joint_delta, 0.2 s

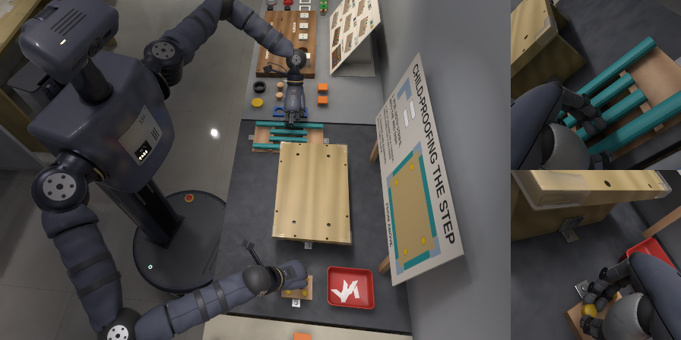R joints 60 40 -79 88 66 -44 3, 581 -122 29, 0 0 -100, 70 72 0, 10, tips 15 33 124, 24 57 124, 6 57 125, -10 42 56, -22 42 51. L joints 72 88 -101 95 131 -54 -91, 384 435 56, 1 0 -100, -27 96 -1, 25, tips 15 -27 124, 23 -66 125, 6 -67 125, -10 -41 66, -22 -39 59. Torso joints 662. Base. Camera 646 -363 1035, -26 47 -85, 92 38 -7

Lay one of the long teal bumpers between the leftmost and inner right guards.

R496498499493500506495491t499512497i499496499m500494497r500500500l501499501 L500497500498500499501499t500500500i500500500m499500500r500500500l500501500 B500500500
